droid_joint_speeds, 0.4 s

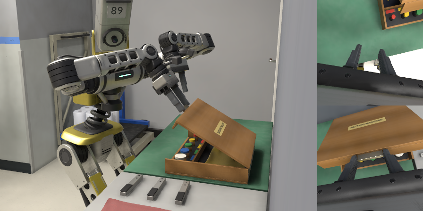R joints 112 49 -91 121 -102 75 -121, 470 -133 184, 59 17 -79, 28 -96 0, 60. L joints 114 34 -81 127 -80 94 -94, 338 76 184, 33 -5 -94, -16 -99 0, 40. Torso joints 331. Base. Camera 1063 -1149 485, -54 80 -25, 83 56 0

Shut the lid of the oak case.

[-0.28, 0.11, -0.28, 0.29, -0.32, -0.15, 0.22, 0.55, 0.01, 0.00, 0.01, -0.01, 0.01, 0.01, 0.00, 0.64, -0.003, 0.000, 0.000, 0.000]
